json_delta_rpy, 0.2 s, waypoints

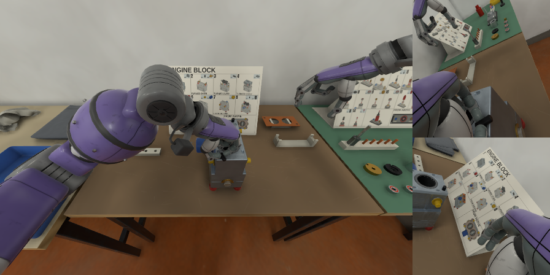R 529 -317 1043, 0 0 -100, 71 71 0, 71, tips 15 4 124, 24 89 125, 6 89 125, -10 40 66. L 406 -40 969, 1 -3 -100, -40 92 -3, 0, tips 17 -36 105, 19 -56 107, 7 -43 68, -10 -40 60. Base. Head 0 45. Camera 182 0 1265, 71 0 -71, 0 -100 0

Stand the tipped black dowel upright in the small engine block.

{"right": {"position": {"x": 0.1, "y": 0.0, "z": -0.1}, "grip": 0.74, "thumb": {"thumb_x": 0.0, "thumb_y": -0.4, "thumb_z": 0.2}, "index": {"index_x": 0.1, "index_y": 0.4, "index_z": 0.2}, "middle": {"middle_x": 0.0, "middle_y": -0.1, "middle_z": 0.0}, "ring": {"ring_x": 0.0, "ring_y": 0.0, "ring_z": 0.1}}, "left": {"position": {"x": -0.1, "y": 0.6, "z": 3.0}, "rotation": {"roll": 0.2, "pitch": 0.1, "yaw": 0.0}, "thumb": {"thumb_x": 0.2, "thumb_y": -2.7, "thumb_z": -1.0}, "index": {"index_x": 0.5, "index_y": 2.1, "index_z": -0.5}, "middle": {"middle_x": 0.0, "middle_y": 0.0, "middle_z": -2.5}, "ring": {"ring_x": 0.0, "ring_y": -1.0, "ring_z": -2.5}}, "head": {"pan": 0.0, "tilt": -0.1}}
